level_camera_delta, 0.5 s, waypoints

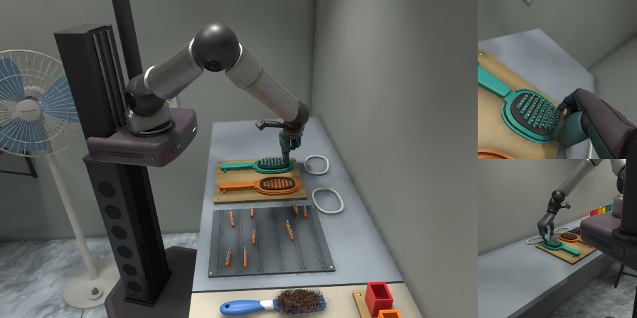R 126 609 1062, 0 100 0, -1 0 100, 12, tips 15 28 124, 15 66 125, 7 43 70, -10 41 63, -21 40 57. Base. Camera 647, -3 49 87, 100 6 0

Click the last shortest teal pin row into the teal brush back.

R500509500500500500488t501507499i501493499m500500494r499501495l500500496 B500500500
